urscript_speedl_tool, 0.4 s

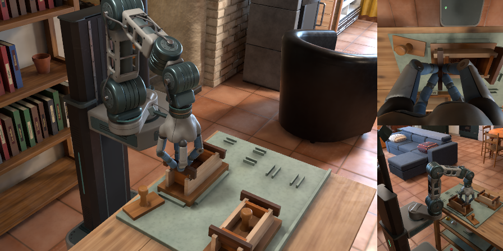R -9 676 924, 0 100 1, 99 0 17, 15, tips 0 -17 156, 17 0 155, 0 17 156, -17 0 155. Base. Camera 803, 1 51 86, 100 -2 0

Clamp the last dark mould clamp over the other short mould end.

speedl(in_tool([-0.004, 0.001, 0.008, -0.03, 0.01, 0.00]), a=5)
rq_move(254)
set_thumb([0.000, -0.001, 0.002])
set_index([0.000, 0.003, 0.000])
set_middle([0.000, -0.003, -0.003])
set_ring([0.004, 0.003, -0.002])
set_base([0.000, 0.000, 0.000])
